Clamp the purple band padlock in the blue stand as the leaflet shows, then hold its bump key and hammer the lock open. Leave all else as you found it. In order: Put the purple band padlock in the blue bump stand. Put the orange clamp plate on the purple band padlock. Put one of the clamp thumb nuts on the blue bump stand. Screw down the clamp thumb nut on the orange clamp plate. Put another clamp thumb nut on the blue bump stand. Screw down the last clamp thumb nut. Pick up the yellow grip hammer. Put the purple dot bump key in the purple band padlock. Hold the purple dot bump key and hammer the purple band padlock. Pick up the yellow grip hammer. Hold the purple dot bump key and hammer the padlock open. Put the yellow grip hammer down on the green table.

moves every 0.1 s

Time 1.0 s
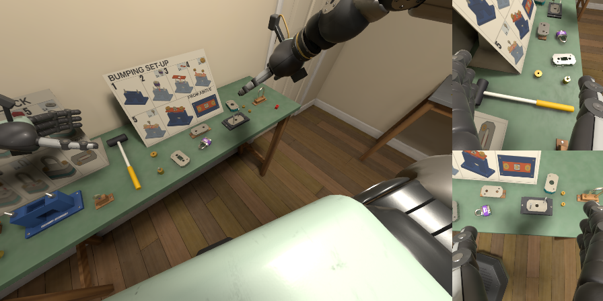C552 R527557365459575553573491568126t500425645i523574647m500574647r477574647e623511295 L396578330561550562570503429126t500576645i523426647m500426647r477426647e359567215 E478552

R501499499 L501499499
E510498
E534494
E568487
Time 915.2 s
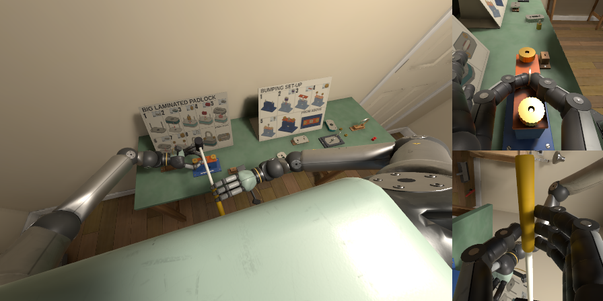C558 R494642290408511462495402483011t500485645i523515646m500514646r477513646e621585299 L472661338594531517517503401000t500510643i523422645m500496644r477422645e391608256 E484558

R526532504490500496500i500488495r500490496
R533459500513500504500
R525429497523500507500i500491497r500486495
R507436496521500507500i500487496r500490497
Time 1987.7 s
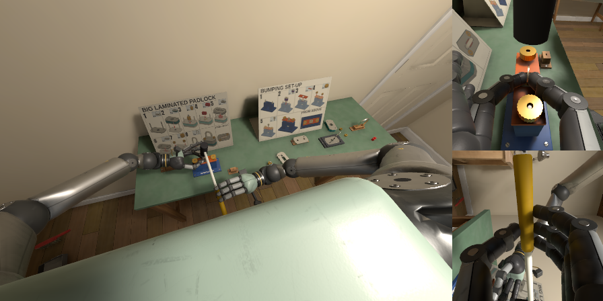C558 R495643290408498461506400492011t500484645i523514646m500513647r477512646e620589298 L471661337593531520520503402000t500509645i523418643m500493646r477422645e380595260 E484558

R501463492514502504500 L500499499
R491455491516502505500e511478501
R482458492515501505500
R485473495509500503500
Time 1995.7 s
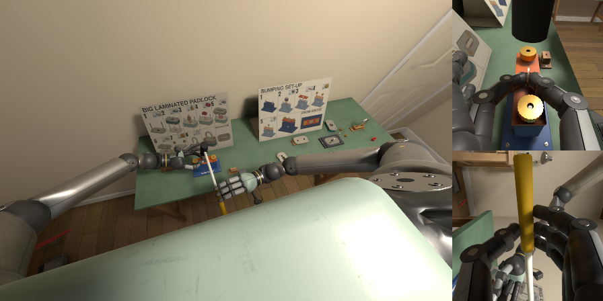C558 R496643290409500460504400491011t500484645i523514646m500513647r477513646e620588300 L472661337593531520520503402000t500509645i523422645m500493646r477423645e381595260 E484558

R502495497502500500500 Lt500491496m500511495
R504480495507501502500 Lt500493497m500509496
R504465493512501504500
R493459491515501504500
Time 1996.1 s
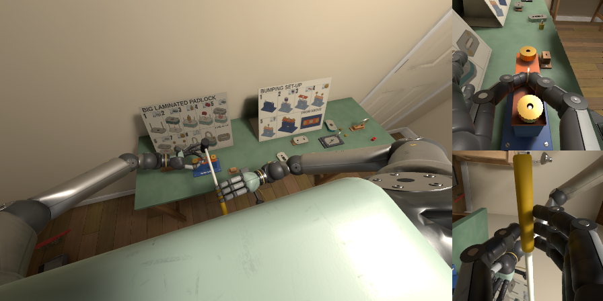C558 R497636289408502461506402482011t500484645i523514646m500513647r477513646e623583298 L472661337593531520520503402000t500508644i523422645m500493646r477422645e381595260 E484558

R483462492513501504500
R486477496508500503500
R496501500500500500500
R508542506487499496500e488517506
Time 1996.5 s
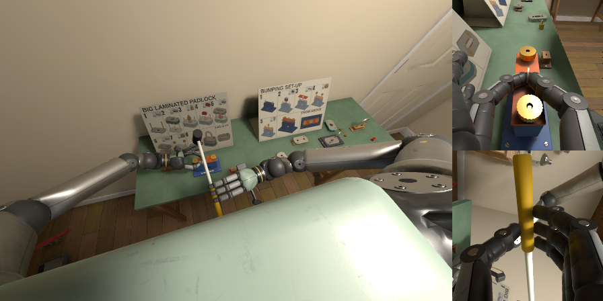C558 R492627288408503461508405471011t500484645i523514646m500513647r477513646e624581299 L472662338593531520520503402000t500508644i523422645m500493646r477422645e381595261 E484558

R516577510475497492500e476533508
R519592512470496490500e467543507
R516544506486498495500
R512469497511501503500i500491496r500487495
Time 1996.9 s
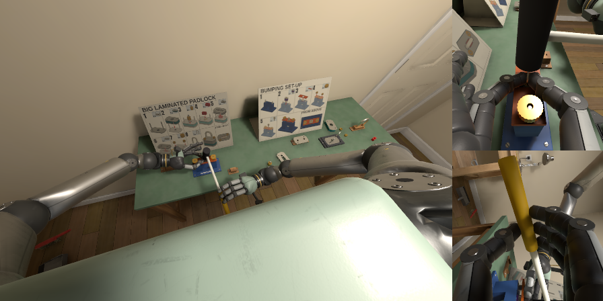C558 R499655291410499457500400503011t500484645i523511645m500513647r477517647e615593301 L472661337593531520520503402000t500508644i523422645m500493646r477422645e380595260 E484558

R510419492526504508500i500494497r500483494 Lt500492497m500510496
R500440492519503506500i500488495r500490496 Lt500490495m500514493
R484504498499500499500 Lt500491496m500511495
R479535503489498497500 Lt500494497m500509496r500501500
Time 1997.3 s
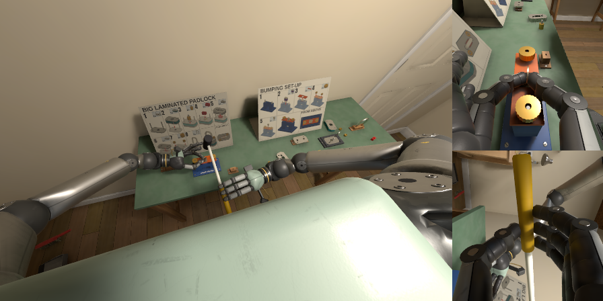C558 R498637291408503460505402483011t500484645i523514646m500513647r477513646e623582300 L471661338593531520520503402000t500508644i523422645m500493646r477422645e380595262 E484558

R487523502492499498500 Lt500493497m500511495
Lt500494497m500509496
R501500497 Lt500491496m500511495r500499500
Lt500489495m500513494
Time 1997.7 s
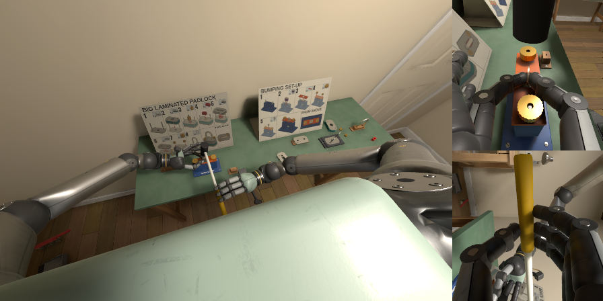C558 R496643290409501459503401490011t500484645i523514646m500513647r477512646e620588300 L472661337593531520520503402000t500509644i523422645m500494646r477423645e381595260 E484558

L500500500500504500500t500493497m500508496r500500501
L500500502500510500500r500501500
L499499503500510500500m500509496
L499499502500505500500t500492496m500512495
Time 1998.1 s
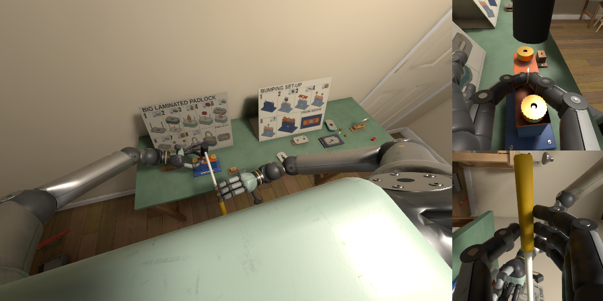C558 R496643290409501459503401490011t500484645i523514646m500513647r477512646e620588300 L472661338595531510510503400000t500509645i523422645m500494646r477423645e384593267 E484558

Lt500489495m500513494r500499500
Lt500487494m500515493
Lt500485493m500517491
Lt500483491m500520488
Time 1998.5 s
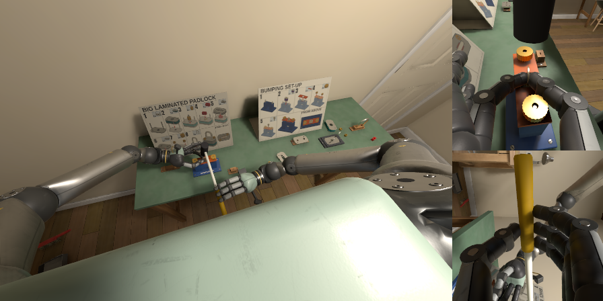C558 R495643290409501459503401490011t500484645i523514646m500513647r477512646e619588300 L471661338595531509508503400000t500509644i523422645m500495645r477422645e384592268 E484558

L499499501
L499499502m500520489
Lt500484492
hold
hold
Lt500479488m500526484
Lt500478488m500527483
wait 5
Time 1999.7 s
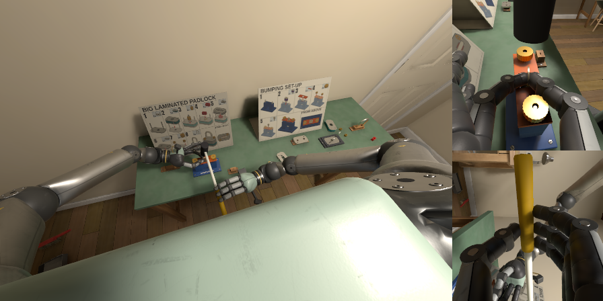C558 R495643291409501459503401490011t500484645i523514646m500513647r477512646e619588300 L472661338595531509508503400000t500508644i523422645m500495645r477422645e384592268 E484558

L499499498501493500500
L500499496501486500500
L500499496500489500500
L499499498500496500500
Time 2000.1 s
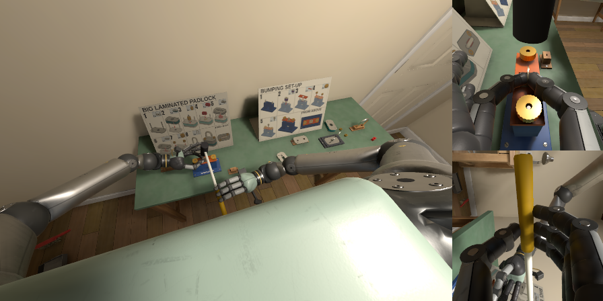C558 R496643290409501459503401490011t500484645i523514646m500513647r477512646e620588300 L472661338593531521521503402000t500508644i523422645m500494645r477422645e381595260 E484558

Lt500481489m500525485
Lt500486493i500501501m500518491r500501500
Ri500488496m500486494r500491497 Lt500492496m500510496
Lt500497499m500504499
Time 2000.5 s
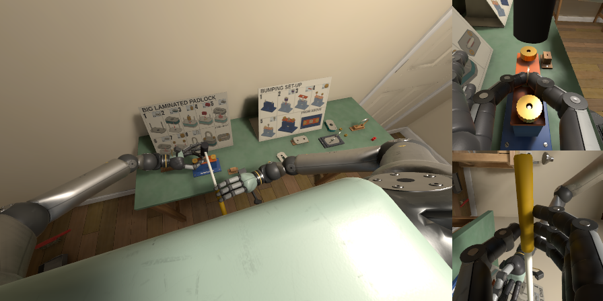C558 R495643290409501459503401490011t500484645i523514646m500513647r477513646e619588300 L471661337593531521522503402000t500508644i523423645m500494646r477423646e380595259 E484558

Lt500500499i500500499m500501500r500499500
Lt500500499m500500499
R500499499 Lt500500499i500499499m500500499
Lt500500499m500499499
Lt500502500i500498499m500497500r500499499
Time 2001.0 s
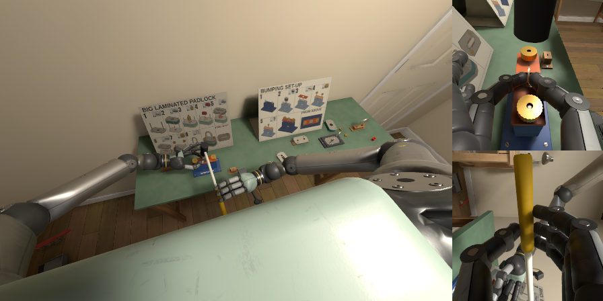C558 R495643290409501459503401490011t500484645i523514646m500513647r477513646e619588300 L471661337593531521522503402000t500510644i523423645m500492646r477422645e380595259 E484558

Lt500505500i500491496m500494500r500491495
Lt500506501i500485492r500486492
Lt500506501i500482489m500496501r500486492
L500500498500498500500t500505501i500486491r500487491
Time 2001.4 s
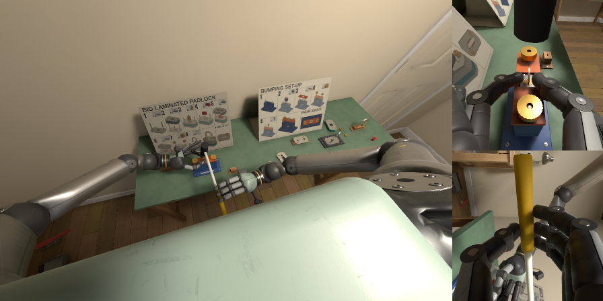C558 R496643290409501459503401490011t500484645i523514646m500513647r477513646e620588300 L471661338593531521522503402010t500515645i523409638m500487646r477410639e380595259 E484558

L501500497500493500500t500504501i500490493r500489491
L501500495500488500500t500503500i500494495r500491493
L500500496500491500500
Li500498498
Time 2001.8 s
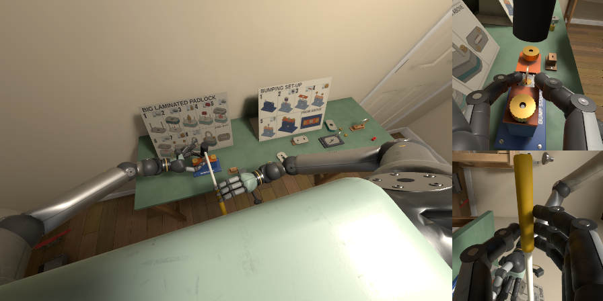C558 R496643290409501459503401490011t500484645i523514646m500513647r477513646e620588300 L472661337589531532533503406014t500518645i523399630m500486647r477398630e379598253 E484558

L500499500
Lt500500501
Lt500499500
hold
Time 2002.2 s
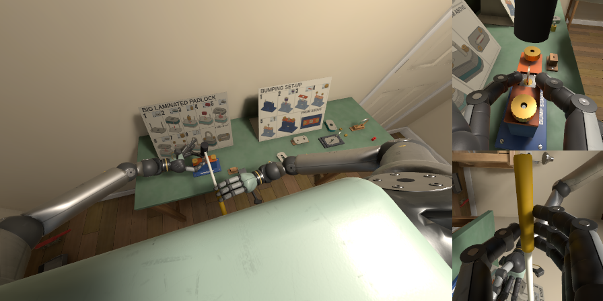C558 R495643290409501459503401490011t500484645i523514646m500513647r477513646e619588300 L472661337589531533533503406015t500519645i523398629m500486647r477398629e378598252 E484558

L500499498501500500500t500498500
L501497498t500498500
L501497499t500497500
Lt500498500
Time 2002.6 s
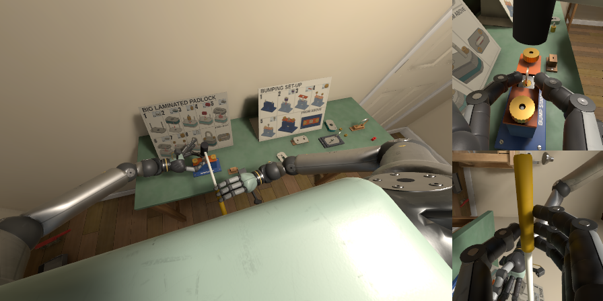C558 R495643290409501459503401490011t500484645i523514646m500513647r477513646e620588300 L472661337589531533534503406013t500517645i523398629m500486647r477398629e378598252 E484558

Lt500499500
hold
hold
L500498499
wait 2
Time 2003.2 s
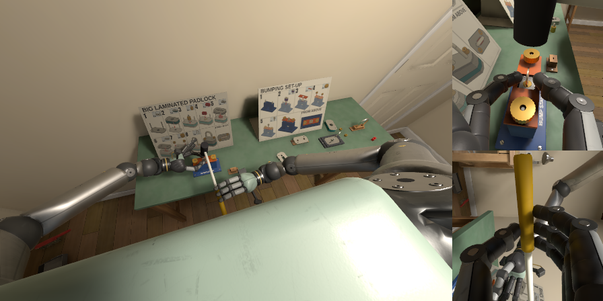C558 R495643290409501459503401490011t500484645i523514646m500513647r477513646e620588300 L472660337589531533533503406012t500516645i523398629m500486647r477398629e378598252 E484558

hold
Lt500496500m500504500
Lt500495500m500505500
Lt500495500m500505500
Lt500495500m500505500
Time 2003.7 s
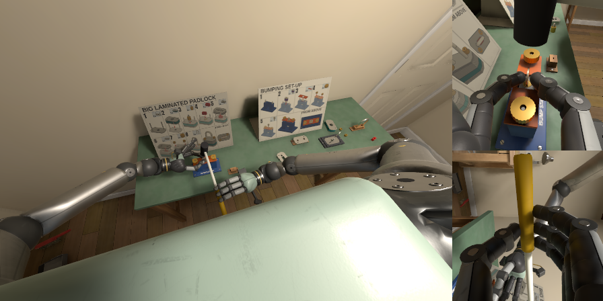C558 R495643290409501459503401490011t500484645i523514646m500513647r477513646e620588300 L472660337589531533533503406003t500511645i523398629m500491647r477398629e378598252 E484558

Lt500495500m500505500
Lt500499499m500502499
Lt500494497i500501502m500510495r500501501
Lt500486492i500504504m500522487r500504503
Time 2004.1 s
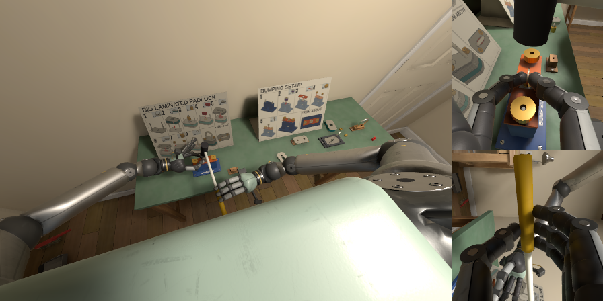C558 R495643290409501459503401490011t500484645i523514646m500513647r477513646e620588300 L472660337589531533534503406000t500509644i523398629m500493646r477398630e378598252 E484558

Lt500479488i500506505m500532479r500507506
Li500508506r500506505
Li500507505m500530481r500506505
Li500507505r500506505
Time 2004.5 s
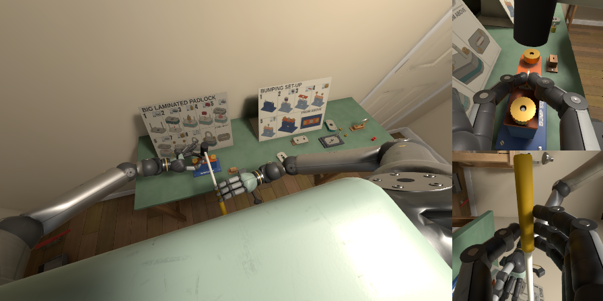C558 R495643290409501459503401490011t500484645i523514646m500513647r477513646e619588300 L472660337589531533534503406000t500507644i523407636m500494646r477405636e378598252 E484558

Li500507504r500506504
Li500507504
Li500507504r500504502
Li500507504r500505503
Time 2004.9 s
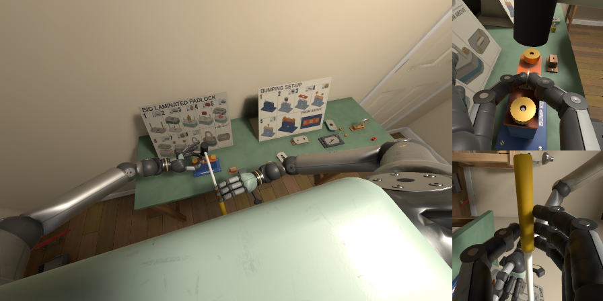C558 R495643290409501459503401490011t500484645i523514646m500513647r477513646e619588300 L472660337589531533534503406000t500507644i523415642m500494646r477412640e378598252 E484558

Li500507504r500506503
hold
Li500504502r500504502
Lr500505502
hold
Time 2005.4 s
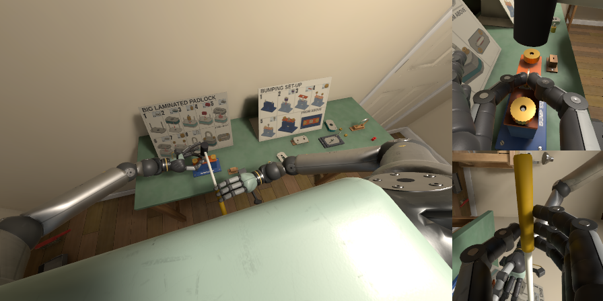C558 R495643290409501459503401490011t500484645i523514646m500513647r477513646e619588300 L472660337589531533534503406000t500507644i523422645m500494646r477419644e378598252 E484558

hold
R509499501
R520499504
R529499506
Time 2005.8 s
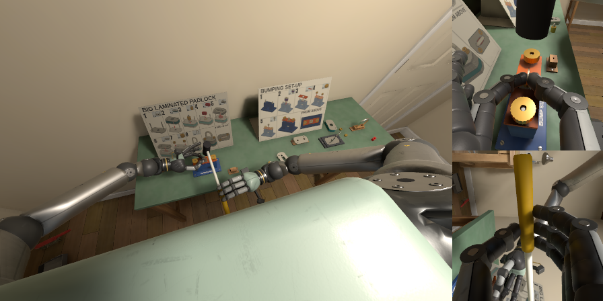C558 R500643291409502459503401490011t500484645i523514646m500513647r477513646e622585299 L472660337589531533533503406000t500507644i523422645m500494646r477421645e378598252 E484558

R533499507
R538501511501499500500
R541504516500499499500
R542507520500500497500
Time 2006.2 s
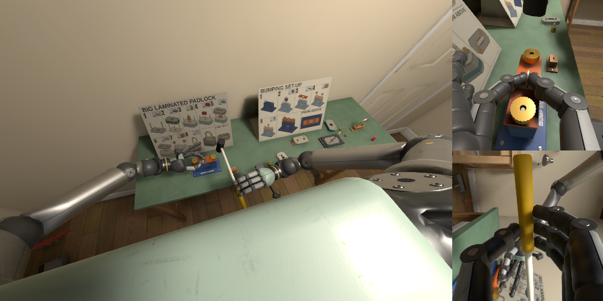C558 R516644297409502459502400491011t500484645i523514646m500513647r477513646e627578296 L472660337589531533534503406000t500507644i523422645m500494646r477421645e378598252 E484558

R542508522500500496500e505485502
R540509523500499496500
R541509524500499496500
R540509523500499497500
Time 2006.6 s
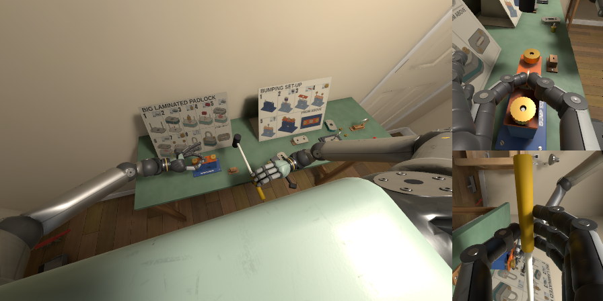C558 R534648307409508458495400491011t500484645i523514646m500513647r477513646e629572297 L472660337589531533534503406000t500507644i523422645m500494646r477421645e378598252 E484558

R541509524500500497500
R537510526499500496500
R531511531498500496500
R516510538497501497500
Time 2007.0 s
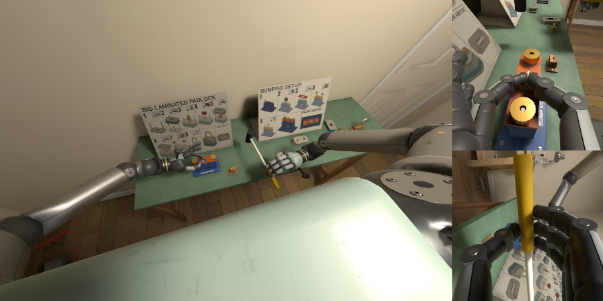C558 R551653320410512459490401494011t500484645i523514646m500513647r477513646e626572301 L472660337589531533534503406000t500507644i523422645m500494646r477421645e378598252 E484558

R502510544496502498500
R493510546495503498500
R490509546495503498500
R490510545495503498500
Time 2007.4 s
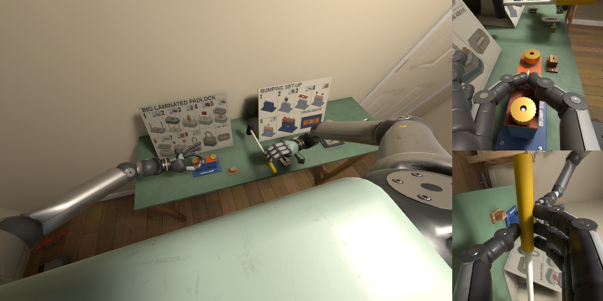C558 R551658340408511461487401502011t500484645i523514646m500513647r477513646e614579312 L472660337589531533533503406000t500507644i523422645m500494646r477421645e378598252 E484558

R490511544496503496500
R489515531500501491500
R489518516505500485500
R491518504508499483500
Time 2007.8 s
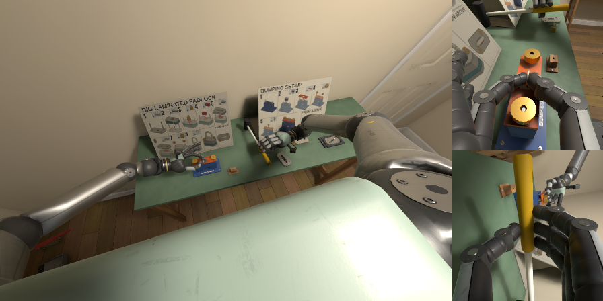C558 R547665354410523463474404504011t500484645i523514646m500513647r477513646e602582320 L472660336589531533533503406000t500507644i523422645m500494646r477421645e378598251 E484558

R492514498510499482500
R492511496512499482500
R493509496512498483500
R493508497512499483500
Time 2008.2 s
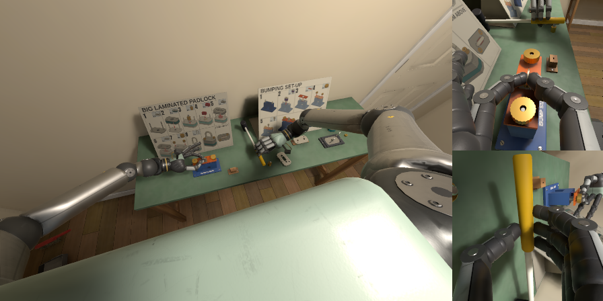C558 R544671353421551467450414489011t500484645i523514646m500513647r477513647e609575318 L472660337589531533534503406000t500507644i523422645m500494646r477421645e378598251 E484558

R492507497511499483500
R492506496510500482500e508486499
R491506496509500482500e504487500
R492505497509501482500i500490496m500485493r500489495e501490503
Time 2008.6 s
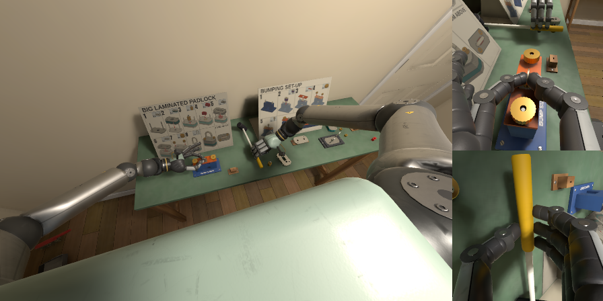C558 R541676353437574475430433477011t500484645i523514646m500513647r477513647e613570317 L472661337589531533533503406000t500507644i523422645m500494646r477421645e378598252 E484558

R492505497509501481500
R492504496507501481500
R491503496506501481500
R492502497506501481500
